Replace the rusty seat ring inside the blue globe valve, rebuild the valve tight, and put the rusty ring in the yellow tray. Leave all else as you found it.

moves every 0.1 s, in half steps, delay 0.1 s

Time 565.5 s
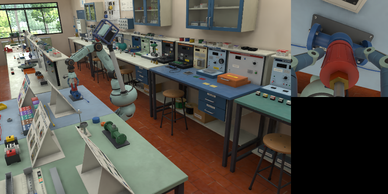C522 R303683817500600499477501597061t500462647i533520647m466519646e365595872

R500500500502610499500
R500500500500590500500
R502500499500548500500
hold
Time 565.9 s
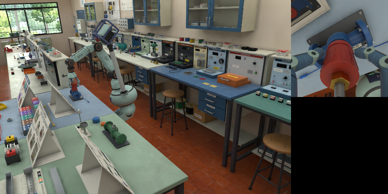C522 R303683817500600499552500586061t500462647i533520647m466519646e365595872

R500500500
Rt500505500i496497500m504498500
hold
Rt500505500i496497500m504498500
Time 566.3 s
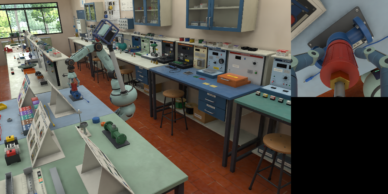C522 R304683817500600500557500583059t500463647i533519647m467519646e365595872

Rt500505500i496498500m504498500
Rt500499500i496498500m504498500
Rt500504499i495497499m505497499
Rt500514495i483490493m517490493
Rt500524491i473485487m527485487
R500500500500480500500i472484486m527484486
